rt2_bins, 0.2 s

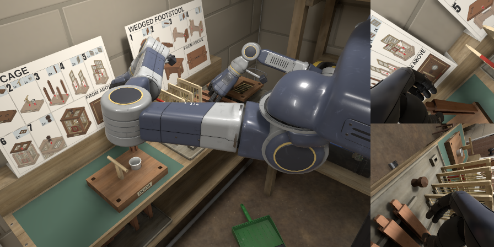R 575 -187 84, 51 -10 -86, -4 99 -14, 26, tips 15 27 124, 24 67 126, 6 67 125, -10 40 66, -22 39 60. L 644 186 220, 2 26 -97, -100 0 -2, 36, tips 15 -22 124, 21 -72 126, 4 -72 126, -13 -73 122, -27 -74 109. Base. Camera -68 610 751, 58 -54 -61, -72 -70 -5

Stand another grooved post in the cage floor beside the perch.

0 128 128 129 128 128 128 187 128 128 128 128 128 128 128 128 128 128 128 128 128 128 128 128 128 128 128 128 128 159 128 128 128 128 128 128 128 128 128 128 128 128 128 128 128 128 128 128
